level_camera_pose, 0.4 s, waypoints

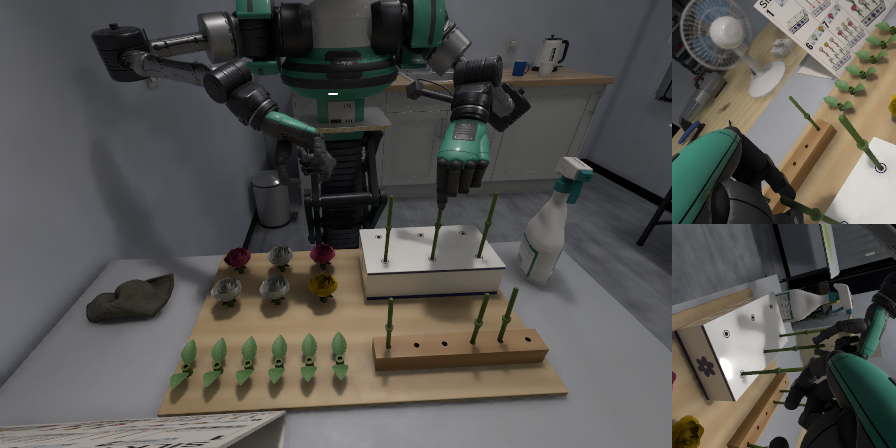R -54 249 510, 16 84 -51, 96 -1 29, 15, tips 17 26 106, 18 67 107, 7 44 74, -10 40 66, -22 39 60. L 184 271 487, -1 100 -5, 39 5 92, 1, tips 16 -35 124, 16 -57 126, 7 -45 63, -11 -43 56, -22 -42 51. Base. Camera 1272, -1 54 84, 100 3 0
R486562378516584449596499529015t500500500i500500500m500500500r500500500l500500500 L546568372499600495539505592001t500500500i500500500m500500500r500500500l500500500 B500500500

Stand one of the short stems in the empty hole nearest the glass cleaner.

Rt500499500r500500499 L546568372499600495539505592010t500505500i499492500m500501506r500502508l501503507
